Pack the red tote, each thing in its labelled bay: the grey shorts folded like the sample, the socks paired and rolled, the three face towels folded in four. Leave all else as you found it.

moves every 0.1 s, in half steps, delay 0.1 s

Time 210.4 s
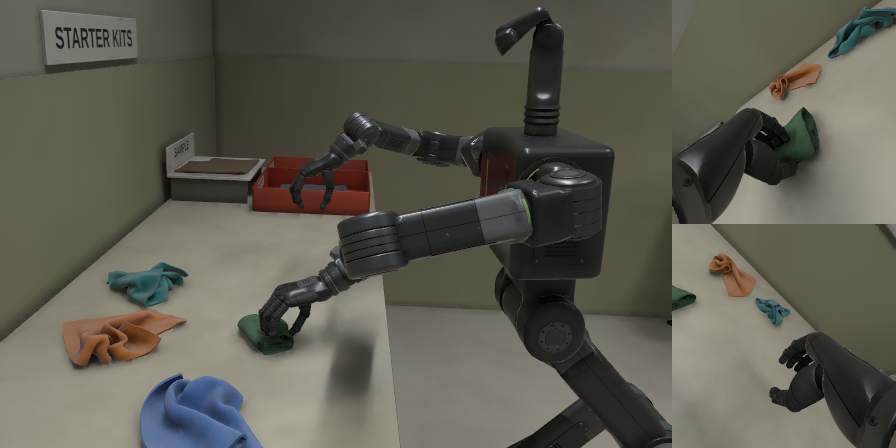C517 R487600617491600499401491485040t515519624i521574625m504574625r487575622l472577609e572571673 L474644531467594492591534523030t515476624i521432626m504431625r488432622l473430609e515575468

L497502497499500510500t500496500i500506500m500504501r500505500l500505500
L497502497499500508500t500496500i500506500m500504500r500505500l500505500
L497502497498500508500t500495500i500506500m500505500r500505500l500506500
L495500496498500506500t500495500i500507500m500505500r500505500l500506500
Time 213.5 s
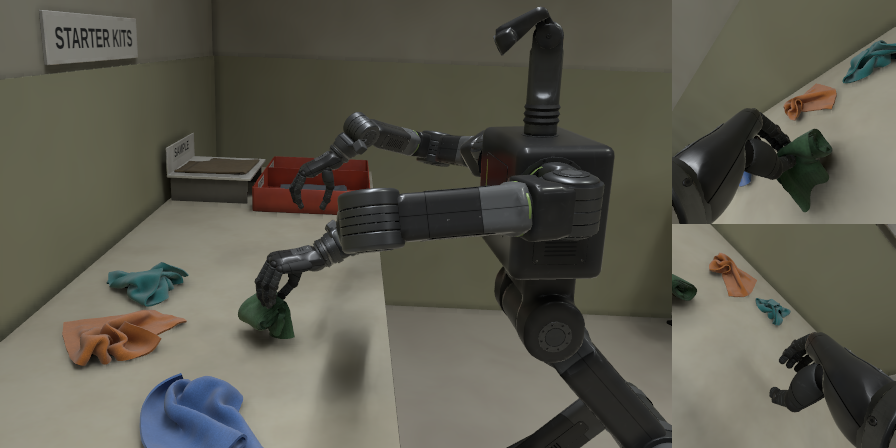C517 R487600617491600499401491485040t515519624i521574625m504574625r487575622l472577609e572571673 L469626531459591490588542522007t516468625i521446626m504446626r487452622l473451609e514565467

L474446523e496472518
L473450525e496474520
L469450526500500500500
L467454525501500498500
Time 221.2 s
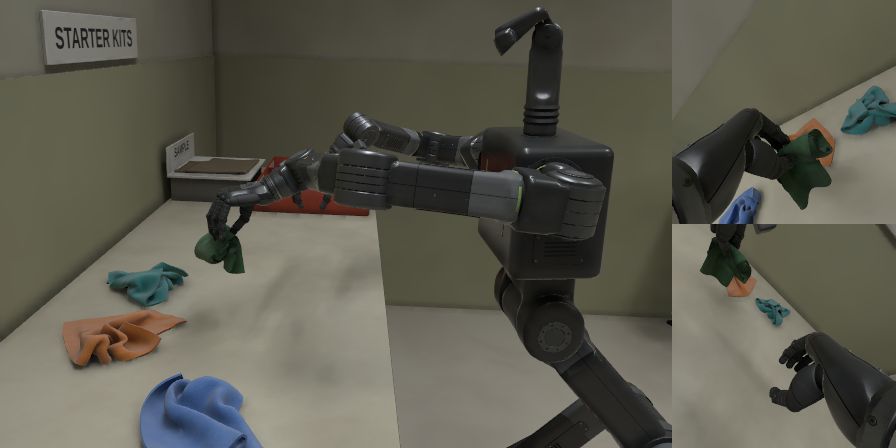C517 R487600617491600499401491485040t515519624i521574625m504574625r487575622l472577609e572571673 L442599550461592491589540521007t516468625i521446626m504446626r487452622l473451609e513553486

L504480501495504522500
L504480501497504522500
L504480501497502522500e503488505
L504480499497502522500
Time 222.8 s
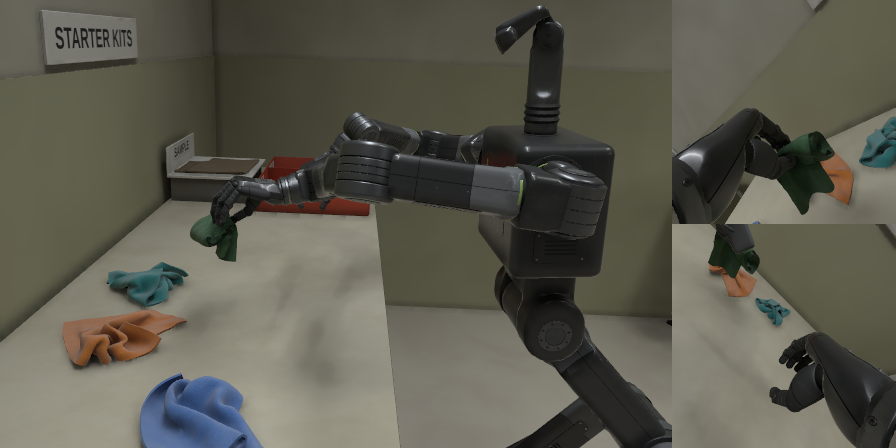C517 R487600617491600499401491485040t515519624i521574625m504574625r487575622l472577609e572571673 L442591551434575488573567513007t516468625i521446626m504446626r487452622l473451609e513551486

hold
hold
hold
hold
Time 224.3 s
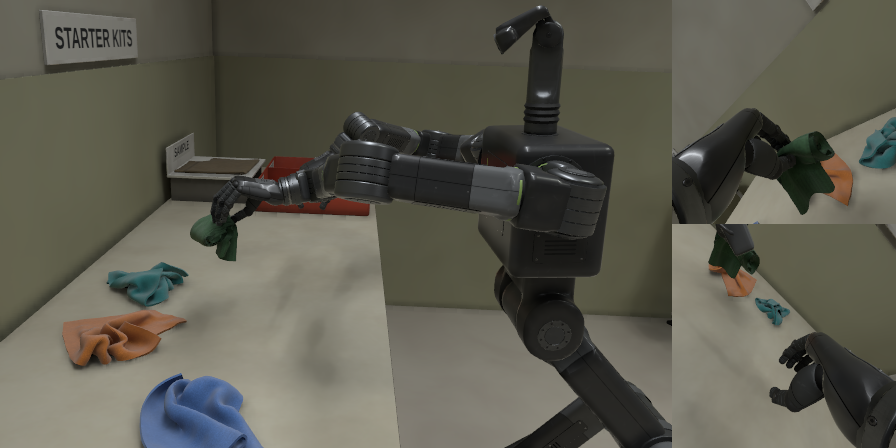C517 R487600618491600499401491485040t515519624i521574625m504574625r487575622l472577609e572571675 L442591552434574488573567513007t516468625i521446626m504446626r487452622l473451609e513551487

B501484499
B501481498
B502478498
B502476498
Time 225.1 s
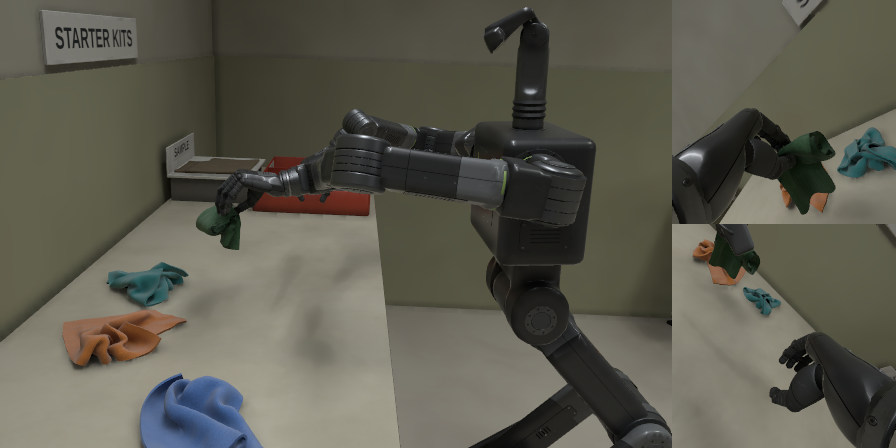C517 R486600637491600499401491486040t515519624i521574625m504574625r487575622l472577609e572571692 L441591571434574489573567513007t516468625i521446626m504446626r487452622l473451609e511551506

B503461497
B503459496
B503457496
B503454496
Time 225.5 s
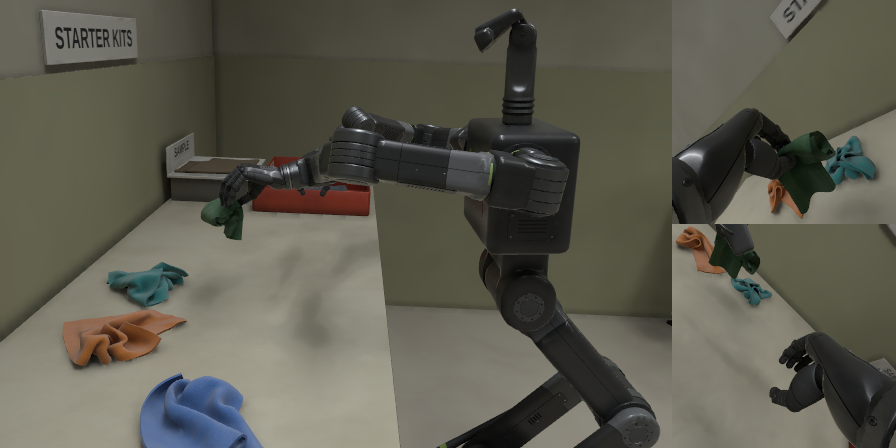C517 R486600654491600499401491487040t515519624i521574625m504574625r487575622l472577609e573571708 L440591589434574489573567512007t516468625i521446626m504446626r487452622l473451609e510551522

B503452496
B504449496
B504446495
B504445495
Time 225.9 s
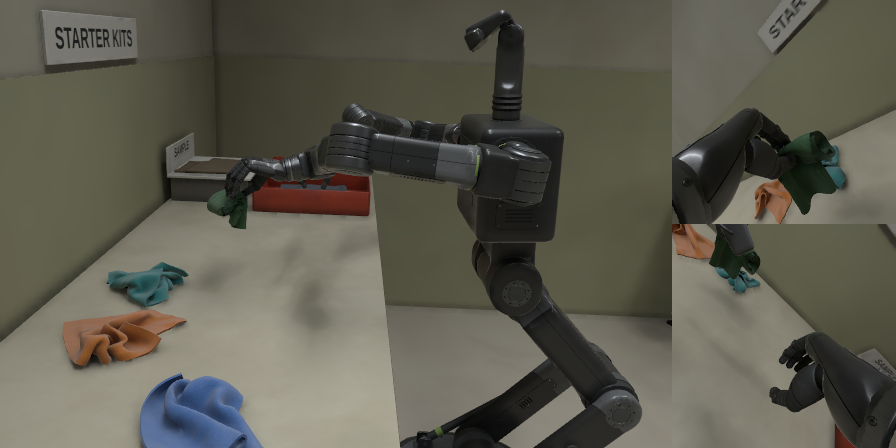C517 R486600674491600499401491488040t515519624i521574625m504574625r487575622l472577609e573571728 L439591610434574490573567511007t516468625i521446626m504446626r487452622l473451609e508551543

B504443495
L503496497 B504442495
B504440495
B505438495
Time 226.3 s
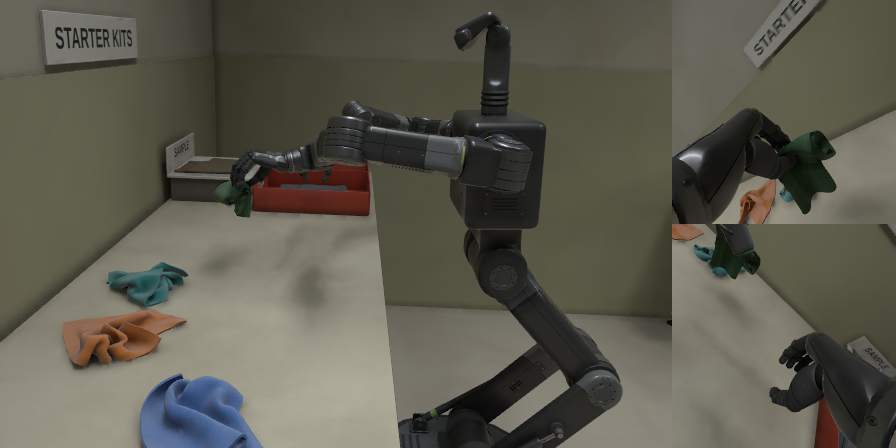C517 R487600699491600499401491490040t515519624i521574625m504574625r487575622l472577609e574571751 L439591636433574491573567510007t516468625i521446626m504446626r487452622l473451609e507551567

B505436495
B505436494
B505434494
B505433494
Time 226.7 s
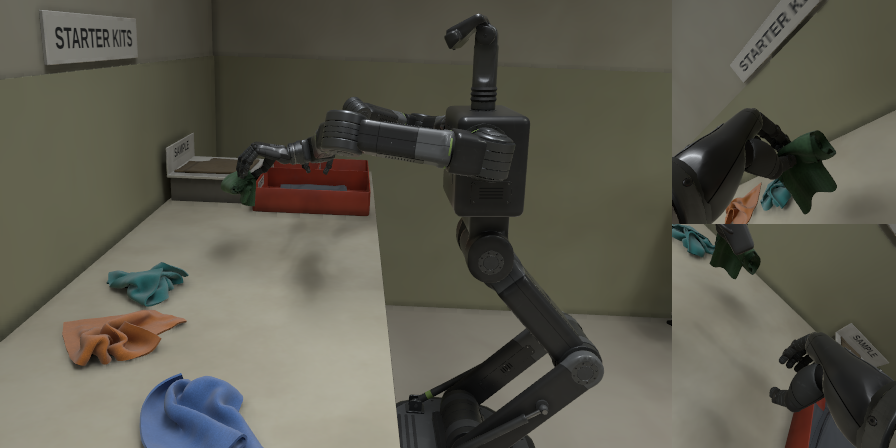C517 R487600727491600500401491491040t515519624i521574625m504574625r487575622l472577609e576571778 L438591664433574492574567509007t516468625i521446626m504446626r487452622l473451609e505551594

B504433494
B504431494
B505431494
B505431494
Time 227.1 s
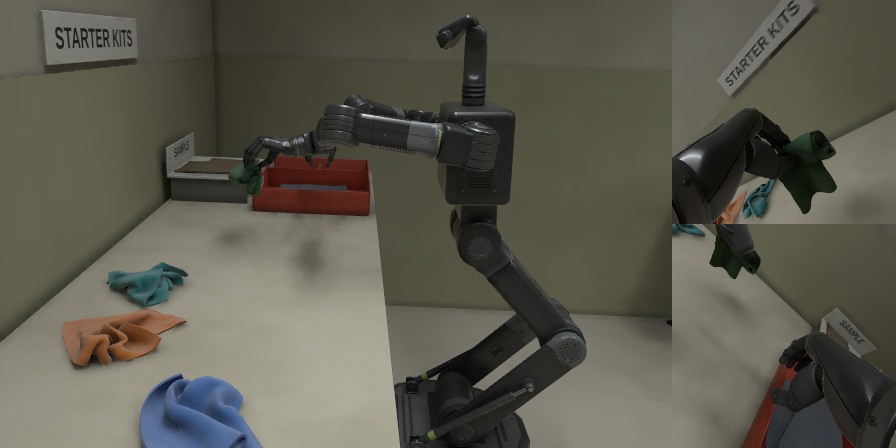C517 R489600756491600500401491493040t515519624i521574625m504574625r487575622l472577609e578571806 L439591694433574493574567508007t516468625i521446626m504446626r487452622l473451609e504551623

B505430494
B505431494
B505430494
B505430494
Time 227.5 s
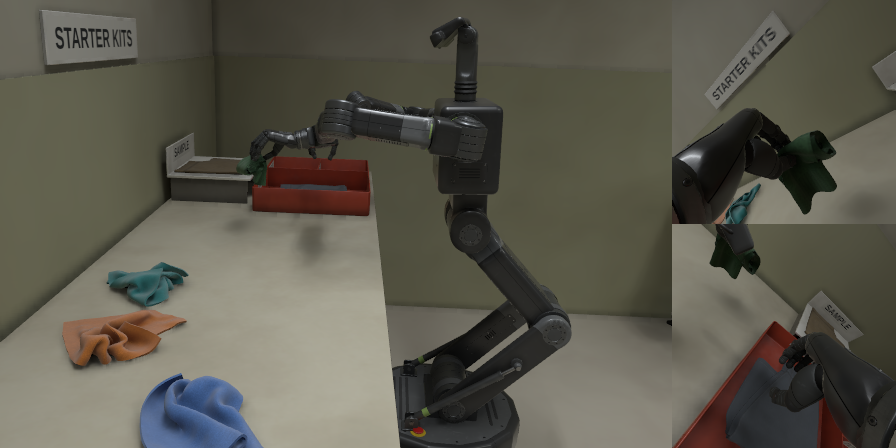C517 R490600787491600500401491495040t515519624i521574625m504574625r487575622l472577609e580571834 L439591725433574494574567506007t516468625i521446626m504446626r487452622l473451609e504551654

B505431494
B505431494
B505432494
B505431494
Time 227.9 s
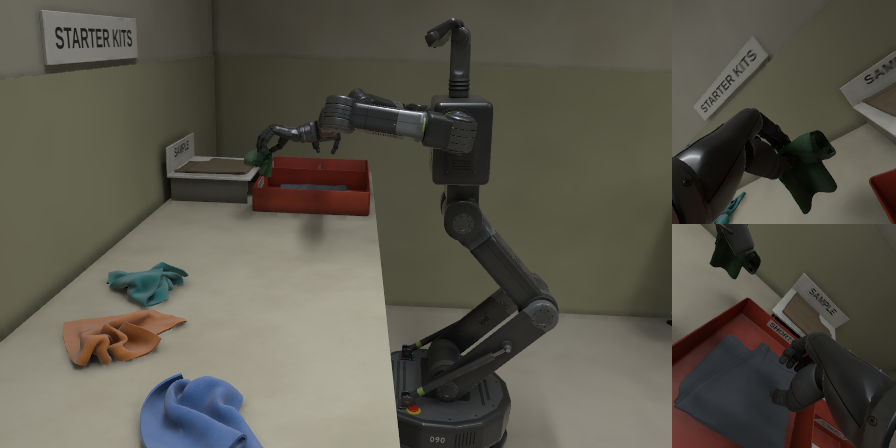C517 R493600817491600500400491496040t515519624i521574625m504574625r487575622l472577609e584571863 L441591756433574496574567505007t516468625i521446626m504446626r487452622l473451609e504551683

B505433494
B505434495
B504436495
B504437494
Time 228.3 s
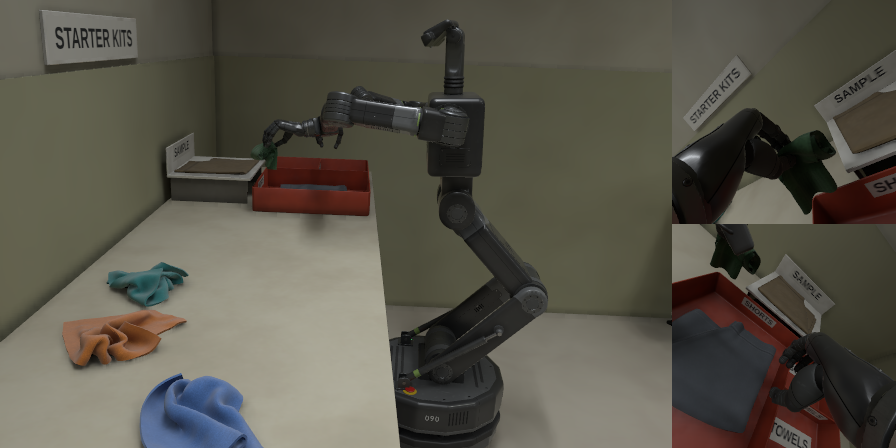C517 R495600847491600500400491498040t515519624i521574625m504574625r487575622l472577609e587571891 L442591787433574497574567504007t516467625i521446626m504446626r487452622l473451609e504551713

B504439494
B505439495
B504441495
B504442495
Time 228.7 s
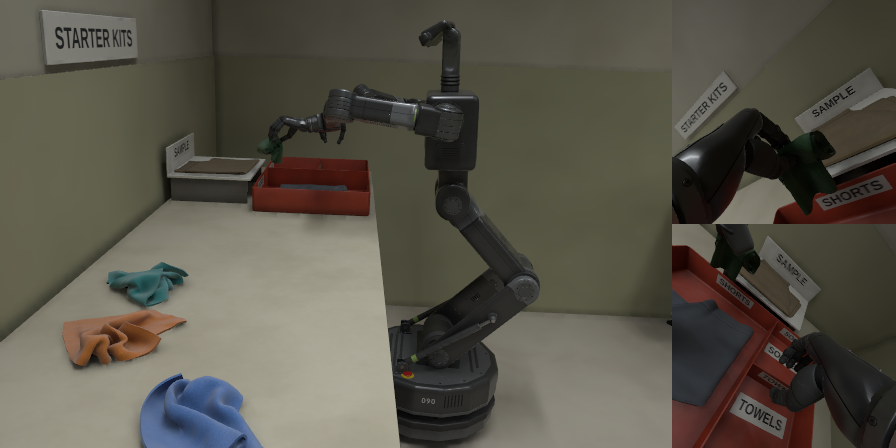C517 R498600870491600500400491499040t515519624i521574625m504574625r487575622l472577609e591571917 L444591811433574498574567503007t516467625i521446626m504446626r487452622l473451609e505551740

B504444495
B504446496
B504449496
B504451496
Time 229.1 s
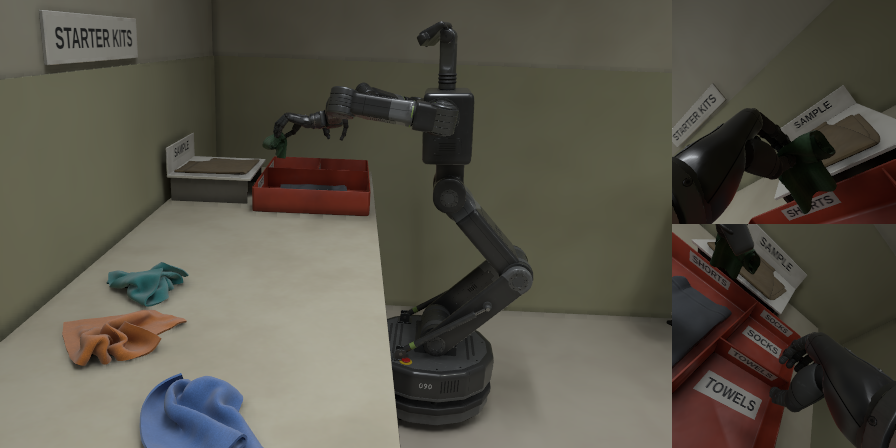C517 R501600895491600500400491501040t515519624i521574625m504574625r487575622l472577609e594571940 L446591837433574499574567502007t516467625i521446626m504446626r487452622l473451609e507551764

B503454496
B503456496
B503458496
B503460496
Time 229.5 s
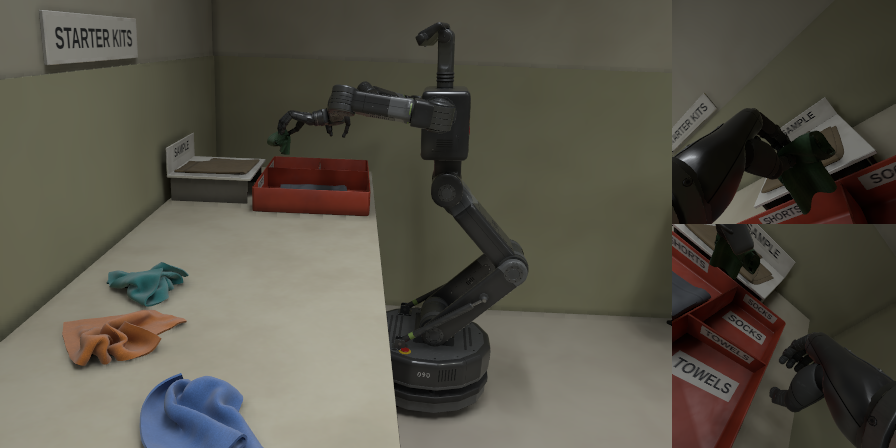C517 R504600918491600501400491502040t515519624i521574625m504574625r487575622l472577609e597571959 L449591861433574499574567501007t516467625i521446626m504446626r487452622l473451609e508551784

B503463497
B503466497
B502469497
B502471497
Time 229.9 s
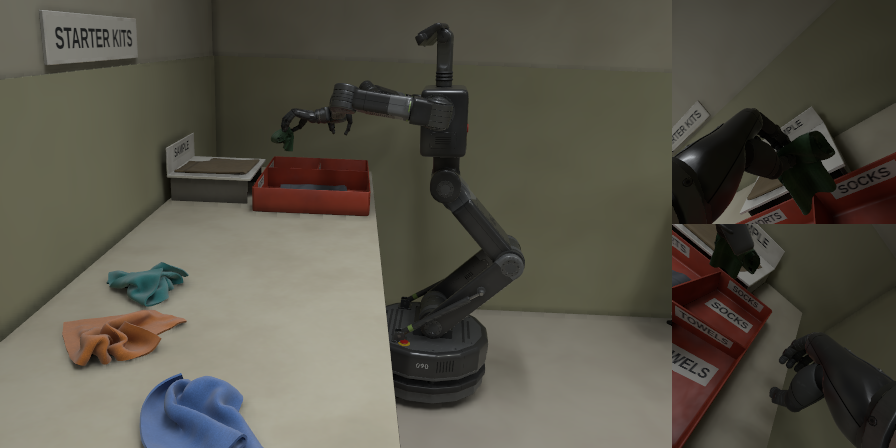C517 R507600935491600500400491503040t515519624i521574625m504574625r487575622l472577609e600571975 L451591878433574500574567500007t516467625i521446626m504446626r487452622l473451609e509551801

B502475498
B502477498
B501481499
B501483499
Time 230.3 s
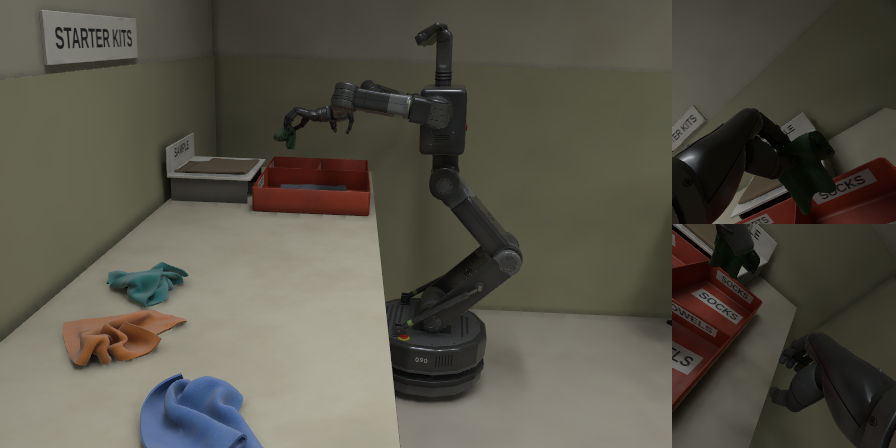C517 R508600946491600501400491504040t515519624i521574625m504574625r487575622l472577609e602571985 L452591890433574500574567500007t516467625i521446626m504446626r487452622l473451609e510551812

B501487499
B501489499
B501493499
B500496499
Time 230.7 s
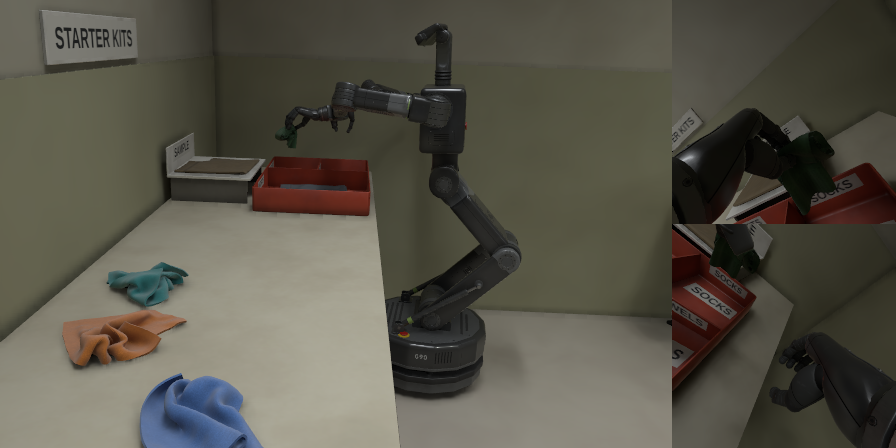C517 R509600952491600501400491504040t515519624i521574625m504574625r487575622l472577609e603571991 L453591896433574501574567499007t516467625i521446626m504446626r487452622l473451609e510551818

hold
hold
hold
hold
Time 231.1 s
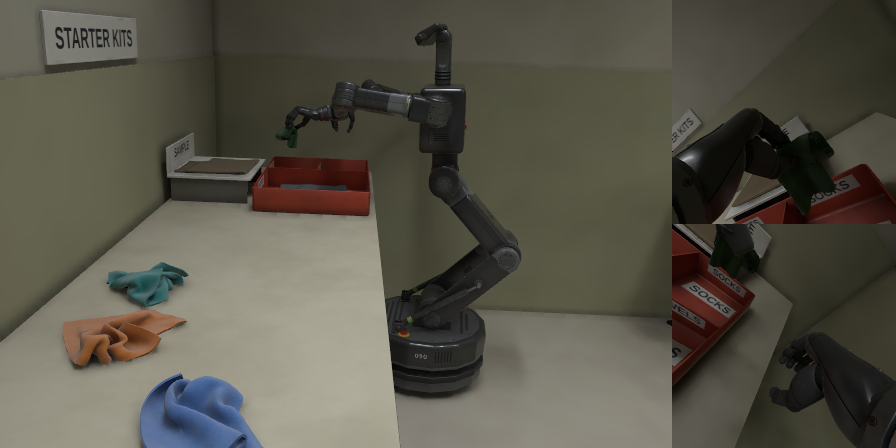C517 R510600953491600501400491504040t515519624i521574625m504574625r487575622l472577609e604571992 L453591897433574501574567499007t517467625i521446626m504446626r487452622l473451609e510551819

hold
L501502496
L501506492
L501514490
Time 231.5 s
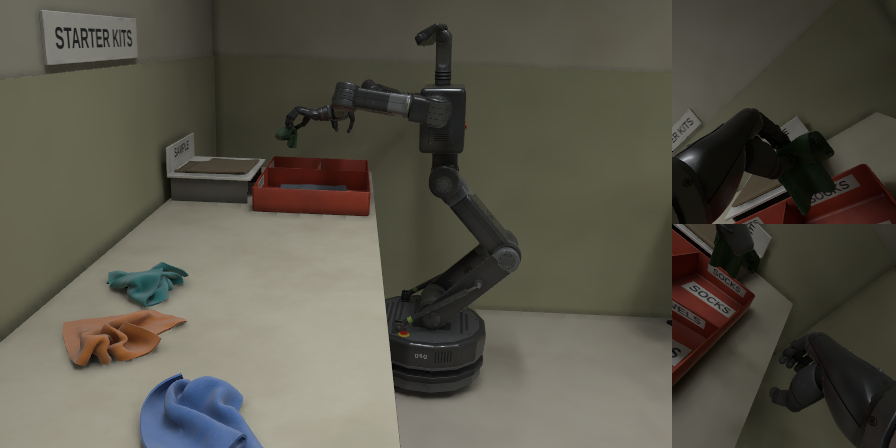C517 R510600954491600501400491504040t515519624i521574625m504574625r487575622l472577609e604571992 L453591897433574501574567499007t517467625i521446626m504446626r487452622l473451609e510551820

L501518490
L499526489
L498530487
L499536485
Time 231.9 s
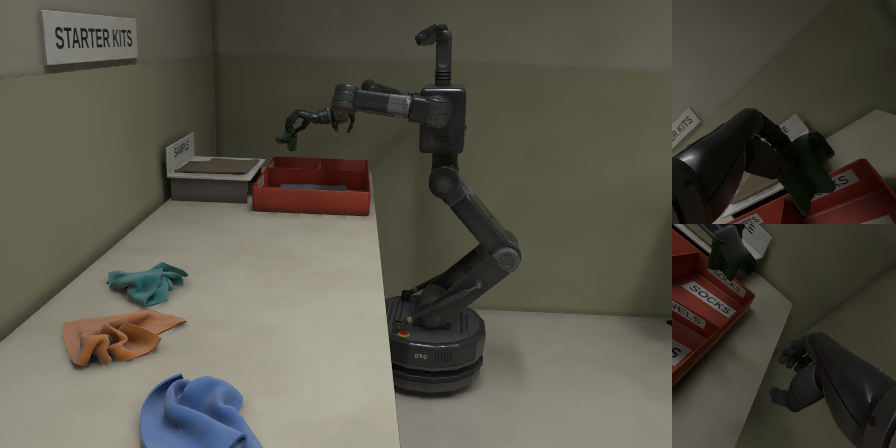C517 R510600953491600501400491504040t515519624i521574625m504574625r487575622l472577609e604571992 L453595896433574501574567499007t517467625i521446626m504446626r487452622l473451609e510553819

L501540485e499518497
L500544487500502500500
L499542489
L499542491
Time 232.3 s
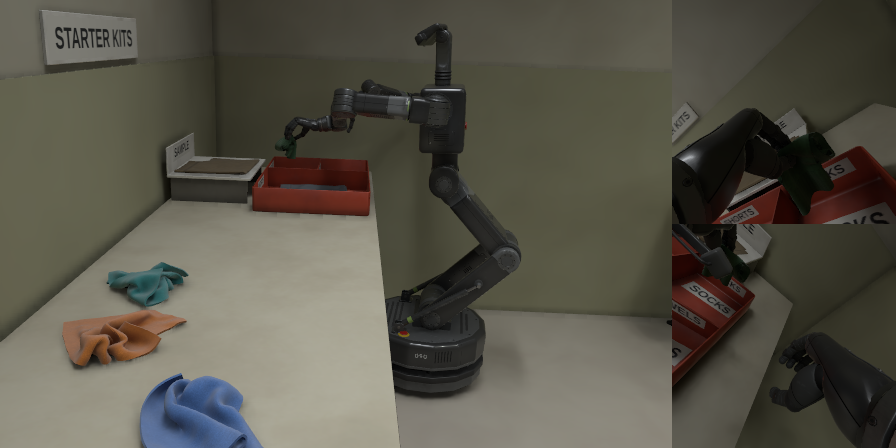C517 R510600953491600501400491504040t515519624i521574625m504574625r487575622l472577609e604571992 L452603893433574501574567499007t517467625i521446626m504446626r487452622l473451609e510557818

L500544494
L499544497
L501544498e504524514
L499544497
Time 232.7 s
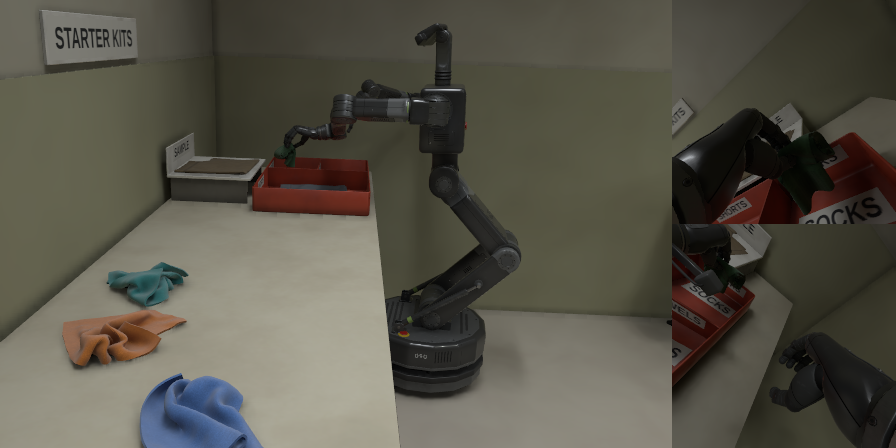C517 R510600953491600501400491504040t515519624i521574625m504574625r487575622l472577609e604571992 L452611893433574501574567498007t517467625i521446626m504446626r487452622l473451609e510563818

L501542498500500500500
L505542497501500498500
L513540498499500496500
L522534497500500494500
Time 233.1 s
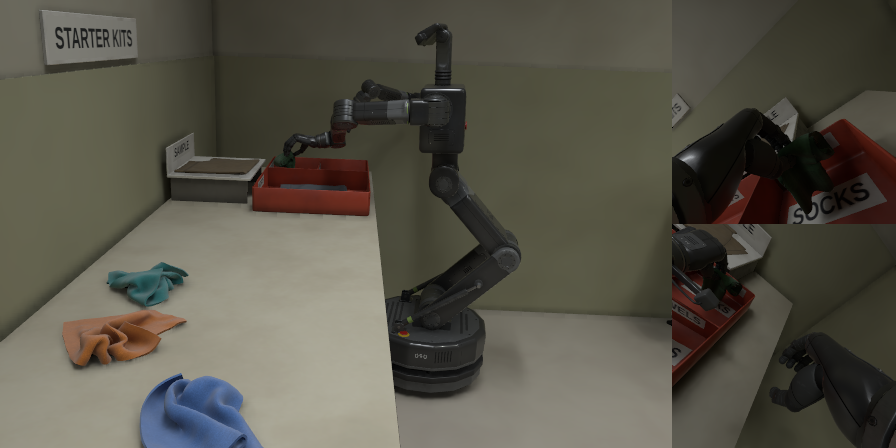C517 R510600953491600501400491504040t515519624i521574625m504574625r487575622l472577609e604571992 L452620893433575501574567499007t517467625i521446626m504446626r487452622l473451609e510568820

L528530497501500492500
L532522498499500489500e501504498
L530518497498500487500
L528512499499500485500
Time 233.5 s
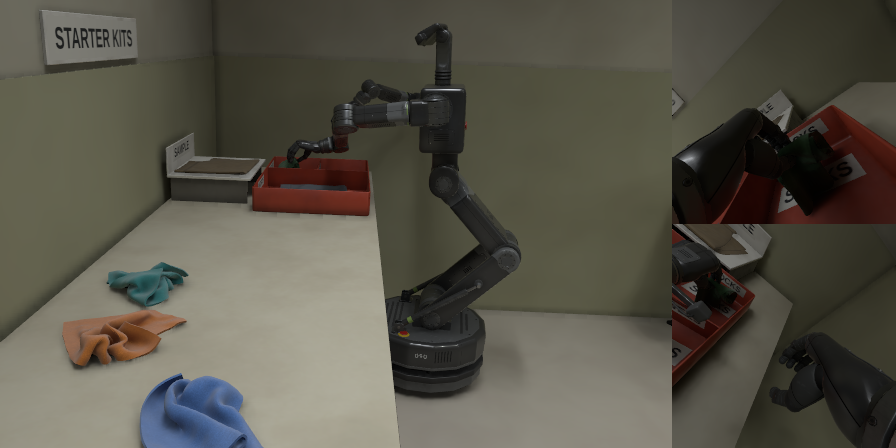C517 R510600953491600501400491504040t515519624i521574625m504574625r487575622l472577609e604571992 L456626893437577501577564499007t517467625i521446626m504446626r487452622l473451609e511571820

L524510497500500487500
L520506496501500490500
L514502496500500494500
hold
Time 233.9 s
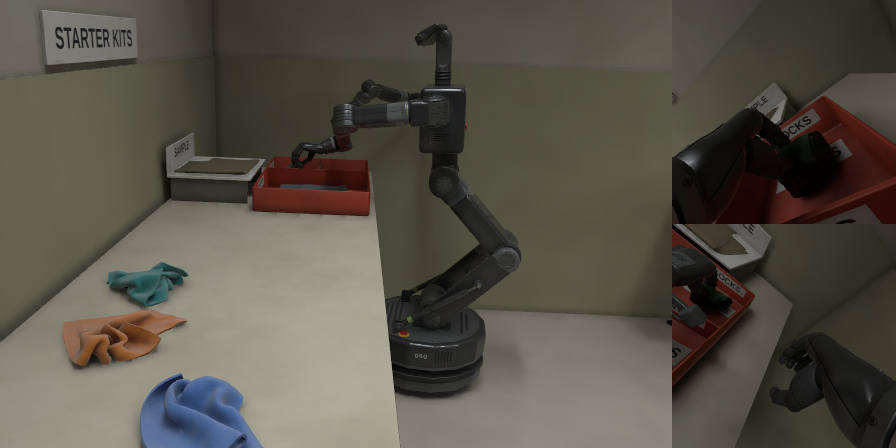C517 R510600953491600501400491504040t515519624i521574625m504574625r487575622l472577609e604571992 L461629892444583501583556498007t517468625i521446626m504446626r487452622l473451609e511571819

L504498499
L503498499
hold
hold
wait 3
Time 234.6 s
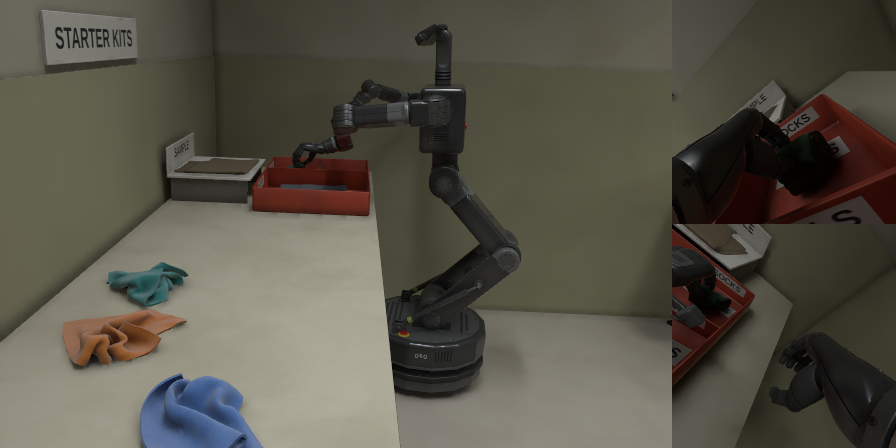C517 R510600953491600501400491504040t515519624i521574625m504574625r487575622l472577609e604571992 L462630892445584501584555498007t517468625i521446626m504447626r487452622l473451609e511571819

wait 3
L507498498501500496500
L511500497501500492500
L518504497500500487500e499492497
L522508497499500483500
L522510497500500479500
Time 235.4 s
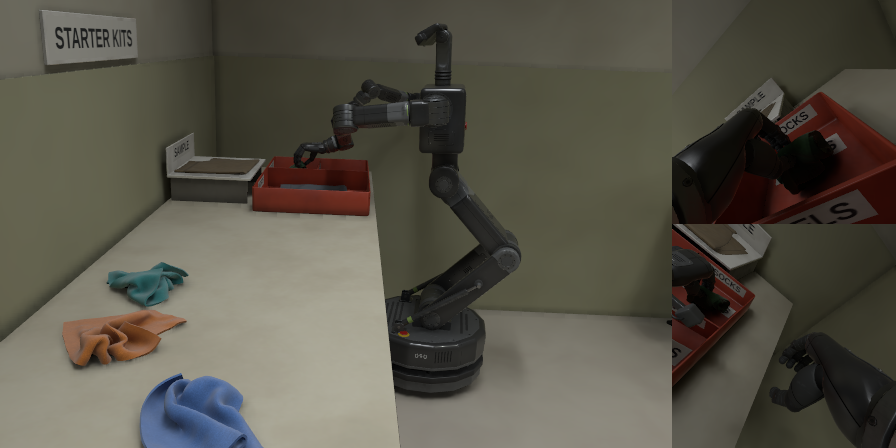C517 R510600953491600501400491504040t515519624i521574625m504574625r487575622l472577609e604571992 L464630892449586501586551498006t517468625i521446626m504447626r487452622l473451609e510571818

L520514498500500475500
L511514497500500475500
L507516498500500475500
L503516497500500475500
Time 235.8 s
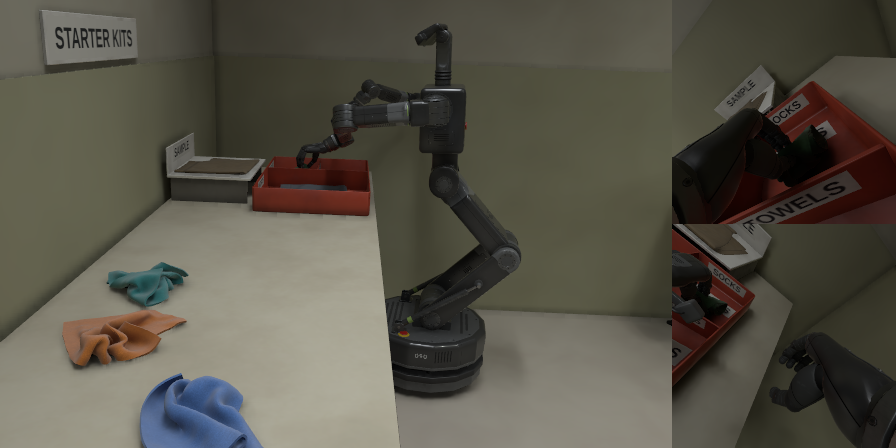C517 R510600953491600501400491504040t515519624i521574625m504574625r487575622l472577609e604571992 L468634892462593501593538498006t516468625i521446626m504447626r487452622l473451609e510571817

L501518498500500475500
L494520498499500477500e501502503
L490522499499500479500e503502505
L488518498499502485500
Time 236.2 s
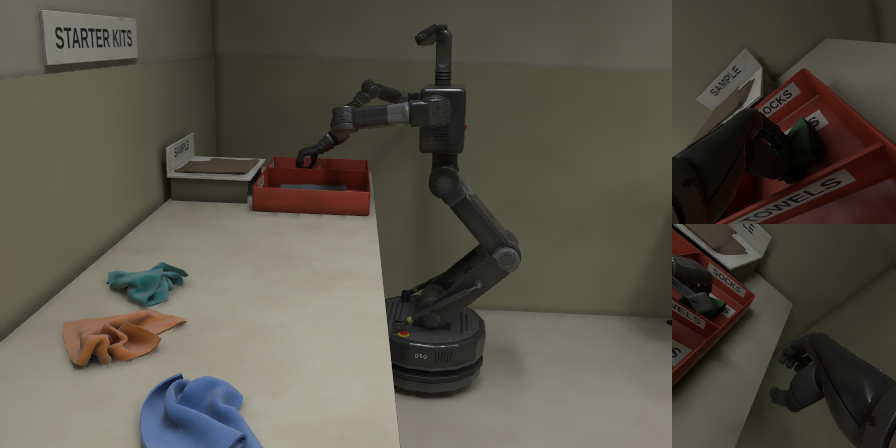C517 R510600953491600501400491504040t515519624i521574625m504574625r487575622l472577609e604571992 L468637892476597501597524498006t516468625i521446626m504447626r487452622l473451609e510572816

L490514497501500490500
L495508496
L499504497501500498500
hold
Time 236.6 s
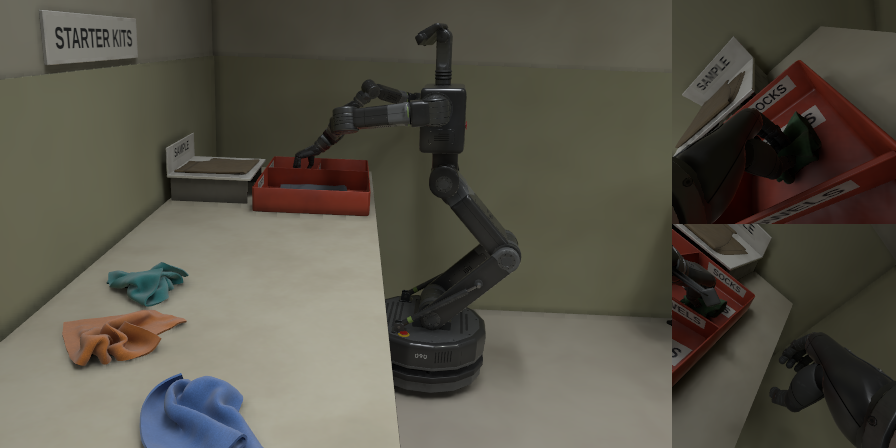C517 R510600953491600501400491504040t515519624i521574625m504574625r487575622l472577609e604571992 L467640892486599500599514498006t516468625i521447626m504448626r487453622l473451609e510572816

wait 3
L501500496
L501498496t500485495i499506498m500501499r499495501l498495501
L499496496t499502499i500489501m500488500r499479502l496482503
Lt499519500i500475501m500477501r498470502l499470501
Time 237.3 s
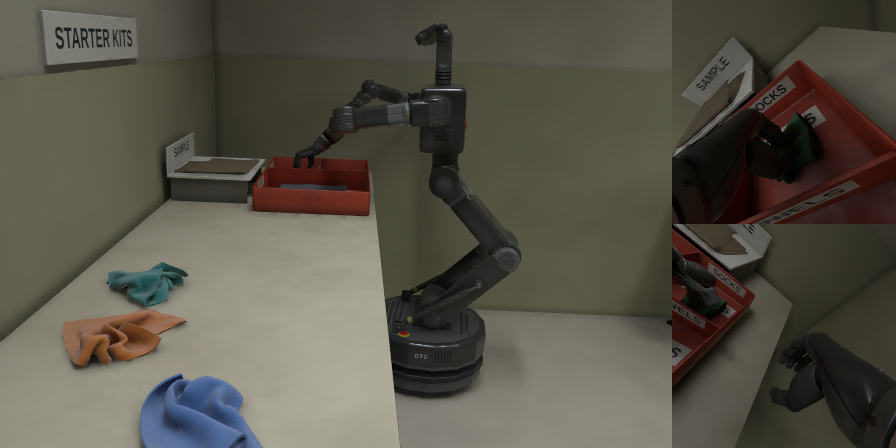C517 R510600953491600501400491504040t515519624i521574625m504574625r487575622l472577609e604571992 L467640892486599500599514498007t516468625i521446626m504446626r487450622l471448610e510572816

L499496497501500498500t499523500i500475500m501473500r500474500l502471499
L501496498499500496500t499521500i500480498m501478499r502487498l503481498
Lt500509499i500483496m501483497r502491498l502491498
L503496499i500487497m500489498r501494499
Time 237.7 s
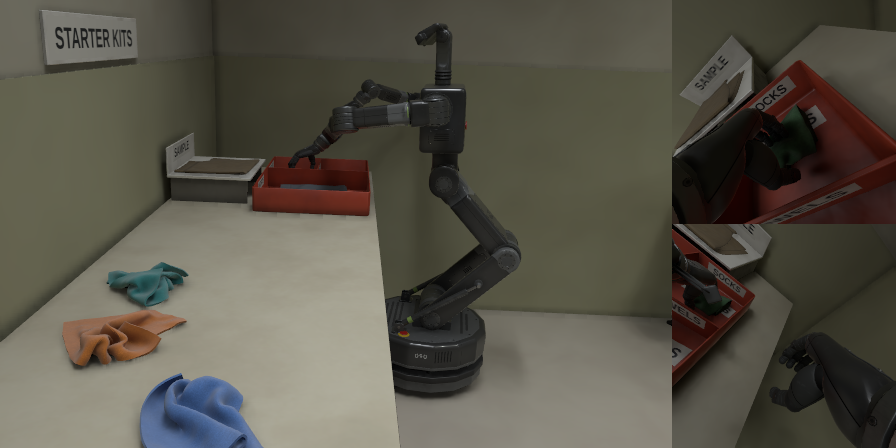C517 R510600953491600501400491504040t515519624i521574625m504574625r487575622l472577609e604571992 L466640892488599500599512498058t515491625i521419626m504417625r487421623l472415610e510572816

L501494498501500498500t500499500i500491498m500494499
L501494498501500496500i500502501m500503501
L501494498i500506501m500506501
L501494498i500507502
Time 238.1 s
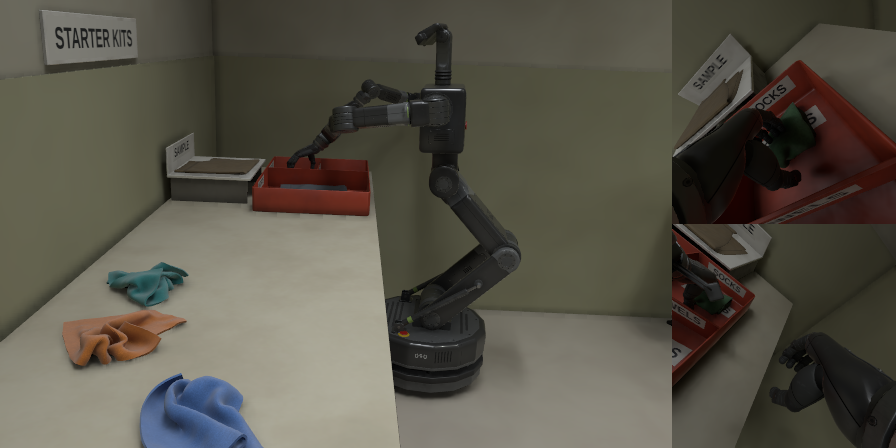C517 R510600953491600501400491504040t515519624i521574625m504574625r487575622l472577609e604571992 L466639892489599500599511498065t515491625i521411624m505411624r488416622l473413609e510571816

L501492498501500498500
L501492498499500496500
L501490496
L501488496
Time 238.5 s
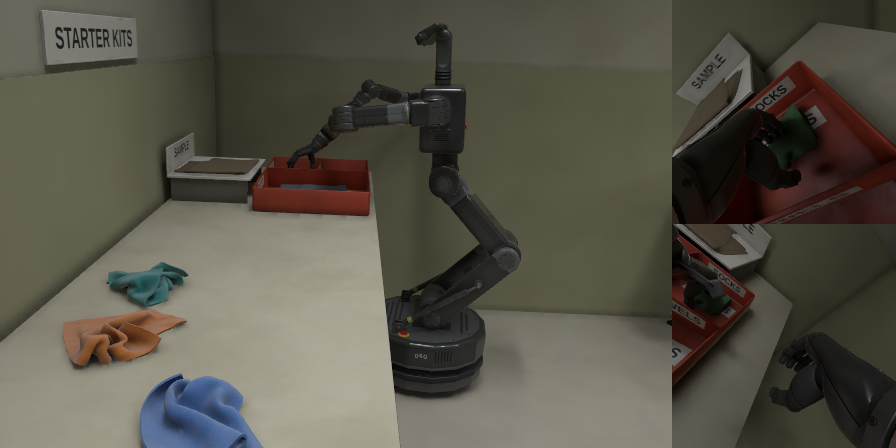C517 R510600953491600501400491504040t515519624i521574625m504574625r487575622l472577609e604571992 L466638892491600500600509498060t515490625i521416626m505415625r488416622l473413609e510571816

L501484498
L501480498
L503474499
L503470499
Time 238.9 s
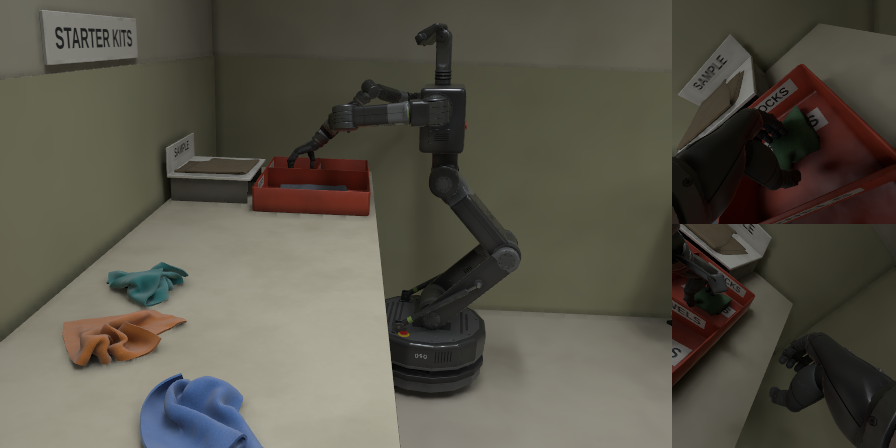C517 R510600953491600501400491504040t515519624i521574625m504574625r487575622l472577609e604571992 L466635892491600500600508498060t515490625i521416626m505415625r488416622l473413609e510570815

L503464499
L501456496e496472499
L501446496e497466497
L503436499e497462497
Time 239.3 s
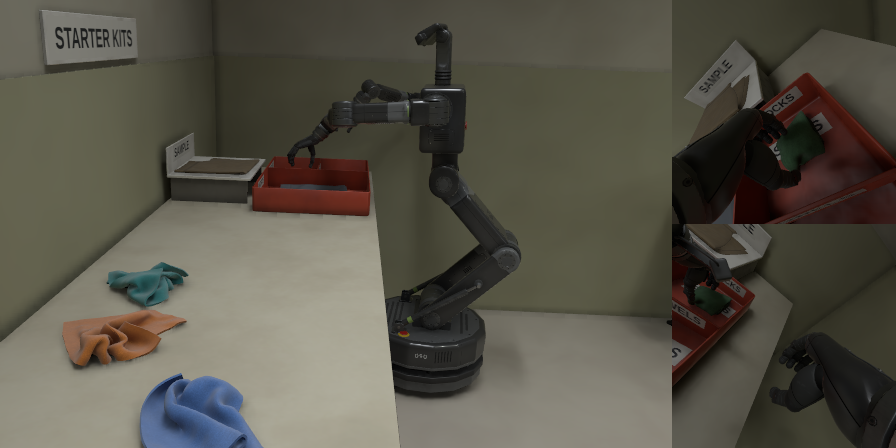C517 R510600953491600501400491504040t515519624i521574625m504574625r487575622l472577609e604571992 L466629892491600500600509498060t515490625i521416626m505415625r488416622l473413609e509566815

L507426498e498462499
L511424497e499458497
L516424497
L516430497
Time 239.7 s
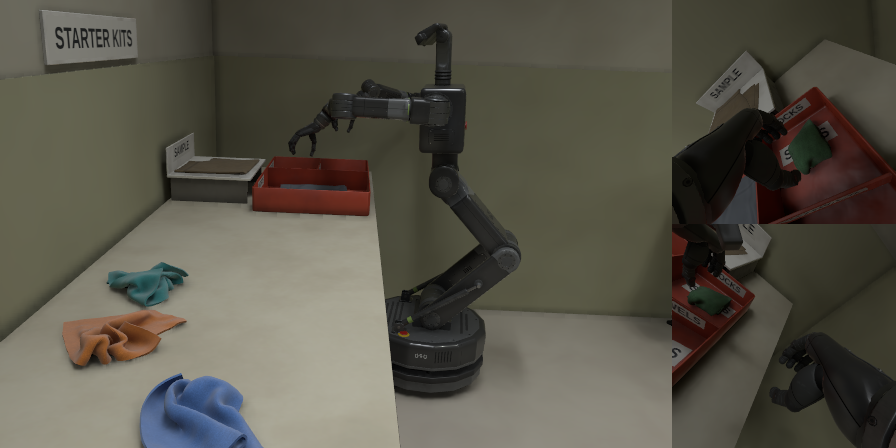C517 R510600953491600501400491504040t515519624i521574625m504574625r487575622l472577609e604571992 L468615892491600500600509498060t515490625i521416626m505415625r488416622l473413609e509559813

L518442497
L515452499
L511472497
hold
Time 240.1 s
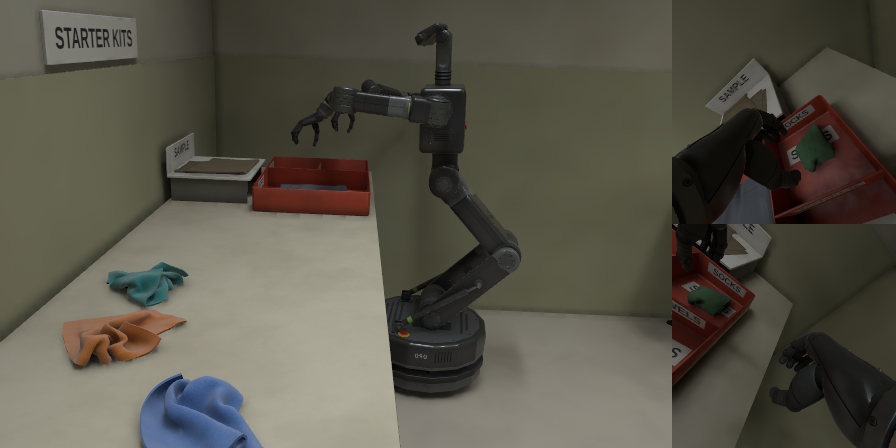C517 R510600953491600501400491504040t515519624i521574625m504574625r487575622l472577609e604571992 L470605892491600500600509498060t515490625i521416626m505415625r488416622l473413609e509553812

hold
L501498498
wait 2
B500503500
B500507501
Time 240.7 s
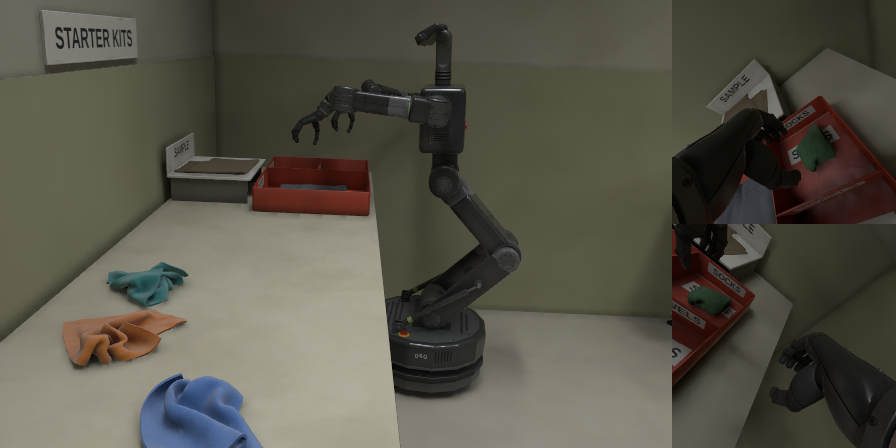C517 R510600953491600501400491504040t515519624i521574625m504574625r487575622l472577609e604571992 L471605892492600500600508498060t515490625i521416626m505415625r488416622l473413609e509552812

B500512501
B500516502
B500520502
B499523502
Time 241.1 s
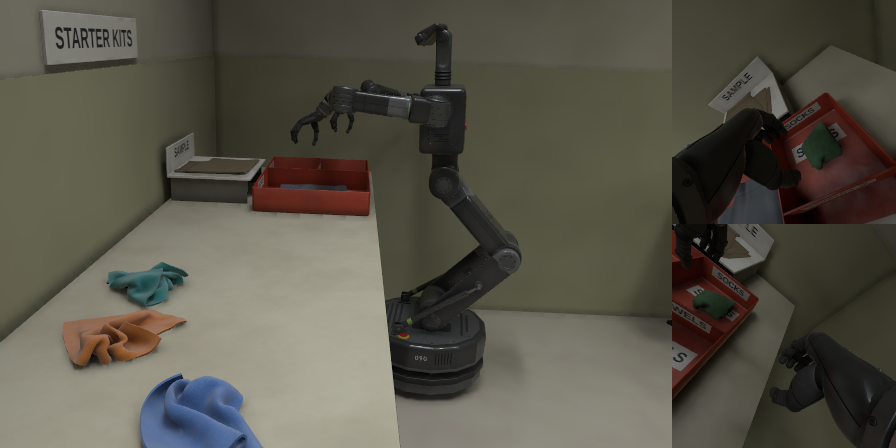C517 R508600948491600501400491504040t515519624i521574625m504574625r487575622l472577609e602571988 L469605887492600500600508498060t515490625i521416626m505415625r488416622l473413609e508552807

B499527502
B500531503
B500534504
B499538504
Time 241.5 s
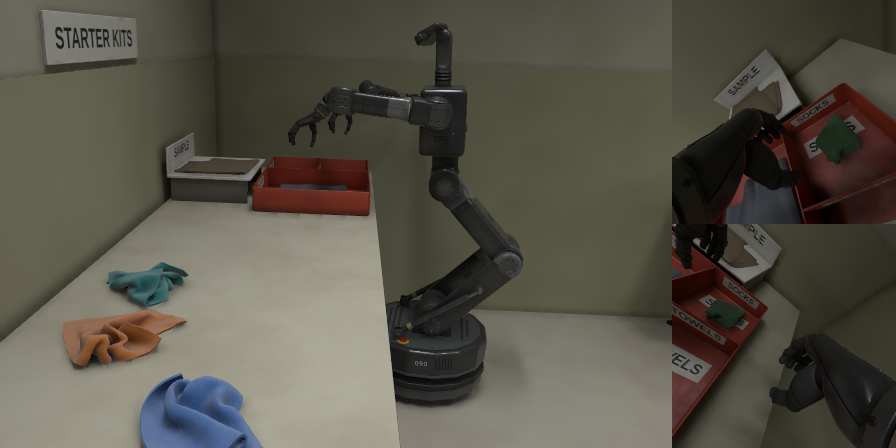C517 R506600936491600501400491503040t515519624i521574625m504574625r487575622l472577609e600571977 L468604874491600500600509499060t515490625i521416626m505415625r488416622l473413609e507552796

B499542504
B499546505
B499548505
B499552505
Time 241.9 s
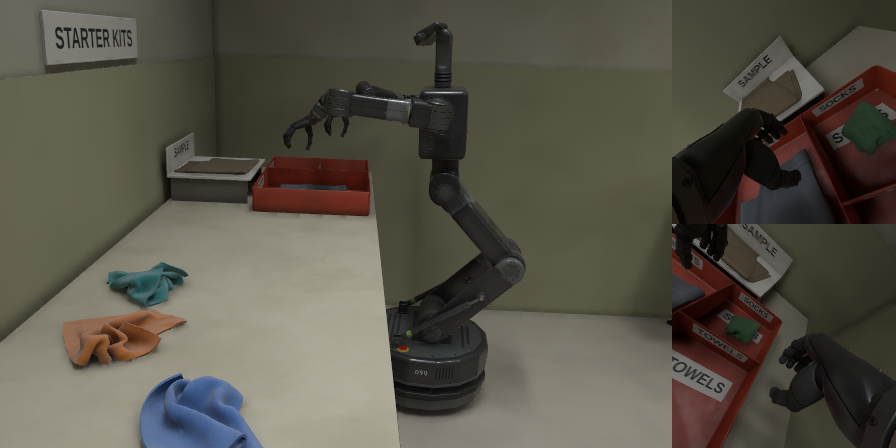C517 R502600917491600500400491502040t515519624i521574625m504574625r487575622l472577609e595571961 L464605855492600500600508500060t515490625i521416626m505415625r488416622l473413609e505552778

B500555505
B499558506
B499560506
B499564507
